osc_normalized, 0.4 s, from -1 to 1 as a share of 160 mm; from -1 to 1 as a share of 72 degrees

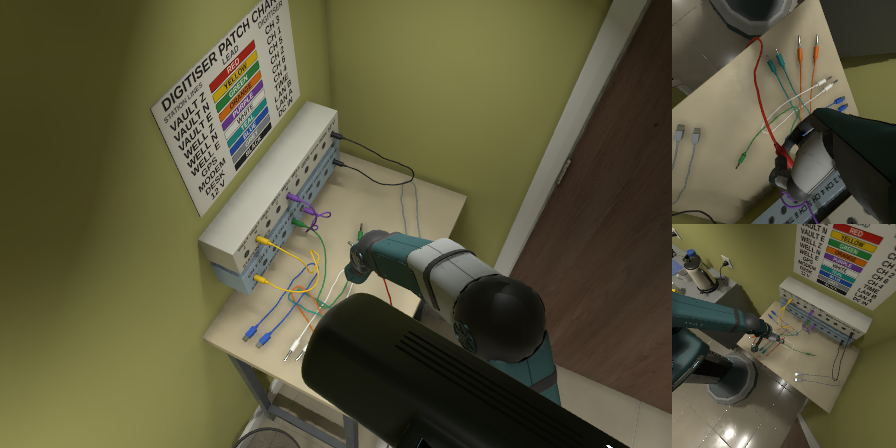R 428 442 1041, 79 30 -53, -60 22 -77, 1, tips 18 34 106, 18 57 108, 6 45 63. Base. Camera -107 192 2004, 49 29 -82, 46 -89 -4

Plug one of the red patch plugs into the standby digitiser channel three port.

[-0.036, 0.586, -0.167, -0.044, -0.011, 0.131, 1.00, 0.000, 0.000, 0.000, 0.000, 0.000, 0.000, 0.000, 0.000, 0.000, 0.000, 0.000, 0.000]
